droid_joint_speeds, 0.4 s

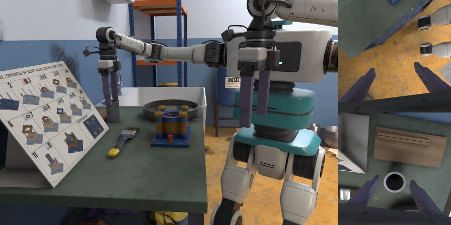R joints 102 90 -86 93 -89 106 62, 354 -560 95, -1 0 -100, -86 -51 0, 83. L joints 106 22 -86 92 106 -99 -19, 443 66 144, 0 0 -100, -100 1 0, 106. Torso joints 301. Base. Camera 1064 267 331, -77 -58 -27, -59 80 -2

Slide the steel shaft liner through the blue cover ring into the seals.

[-0.03, 0.01, -0.02, 0.01, 0.00, -0.04, 0.00, 0.35, 0.00, 0.00, 0.00, 0.00, 0.00, 0.00, 0.00, 0.17, 0.000, 0.000, 0.000, 0.000]
